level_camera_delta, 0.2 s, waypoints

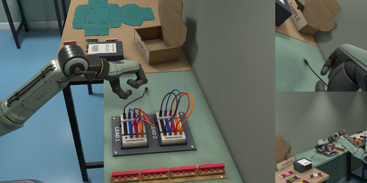R -5 568 688, 40 92 -3, 68 -28 68, 6, tips 22 38 129, 24 75 131, 8 52 90, -13 48 79. Base. Camera 633, 0 64 77, 100 -1 0

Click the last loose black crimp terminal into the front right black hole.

R510497512506515509501t500500500i500500500m500500500r500500499 B500500500
